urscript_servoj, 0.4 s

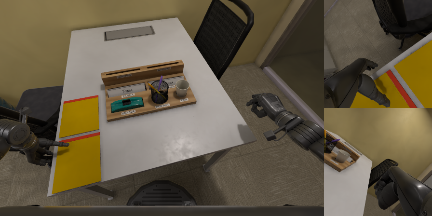R joints -20 64 -3 109 19 -6 40, 448 -373 132, 55 15 -82, 79 21 57, 0, tips 21 44 81, 17 48 124, 6 43 75, -10 40 67, -22 38 60. L joints -18 60 1 104 54 -82 116, 293 451 13, 13 -53 -84, 21 -81 54, 96, tips 15 12 123, 21 -104 125, 4 -106 125, -12 -107 121, -28 -105 102. Torso joints 327. Base. Head 0 54. Camera 70 0 657, 57 0 -82, 0 -100 0
servoj([-0.3475, 1.1162, -0.0446, 1.9050, 0.3281, -0.0988, 0.7009]) # right
rq_move(255) # right
set_thumb([0.021, 0.044, 0.081]) # right
set_index([0.017, 0.048, 0.124]) # right
set_middle([0.006, 0.043, 0.075]) # right
set_ring([-0.010, 0.040, 0.067]) # right
set_little([-0.022, 0.038, 0.060]) # right
servoj([-0.3087, 1.0557, 0.0248, 1.8154, 0.9431, -1.4248, 2.0316]) # left
rq_move(0) # left
set_thumb([0.015, 0.012, 0.123]) # left
set_index([0.021, -0.104, 0.125]) # left
set_middle([0.004, -0.106, 0.125]) # left
set_ring([-0.012, -0.107, 0.121]) # left
set_little([-0.028, -0.105, 0.102]) # left
set_torso([0.327])
set_base([0.000, 0.000, 0.0000])
set_head([-0.0013, 0.9497])

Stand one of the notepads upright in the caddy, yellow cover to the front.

servoj([-0.3464, 1.1164, -0.0456, 1.9048, 0.3282, -0.0991, 0.7009]) # right
set_thumb([0.022, 0.044, 0.081]) # right
set_index([0.017, 0.048, 0.125]) # right
set_middle([0.006, 0.043, 0.074]) # right
servoj([-0.2559, 0.9879, -0.0595, 1.7191, 0.8757, -1.3635, 1.9939]) # left
set_index([0.021, -0.106, 0.125]) # left
set_middle([0.004, -0.106, 0.126]) # left
